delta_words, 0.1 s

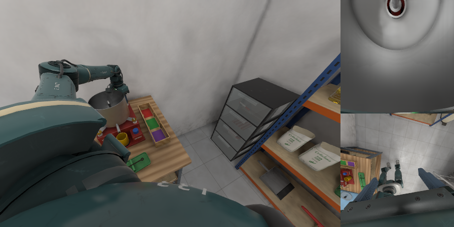R 365 34 58, 0 100 0, 77 0 -63, 110. L -314 460 618, 0 100 0, -88 0 47, 31. Base. Head 39 43. Camera 1421, 0 68 73, 100 0 0

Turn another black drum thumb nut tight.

R right 1 away 1 L right 16 away 15 tipaway 0 E500500
